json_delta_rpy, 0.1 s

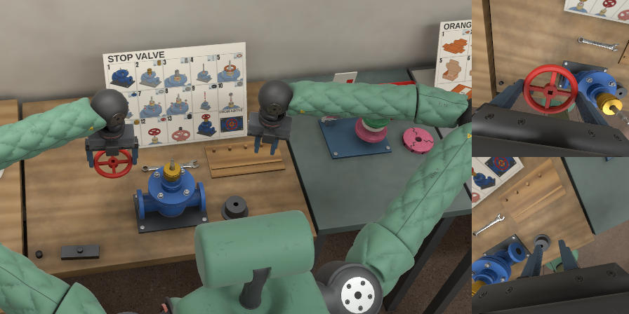R 579 -237 993, 0 0 -100, -38 -93 0, 33. L 619 169 1008, 0 0 -100, -14 -99 -1, 99. Base. Camera -459 309 2437, 56 -25 -79, -29 -95 10

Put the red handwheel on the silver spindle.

{"left": {"position": {"x": -5.9, "y": -21.7, "z": 15.9}, "grip": 0.81}}
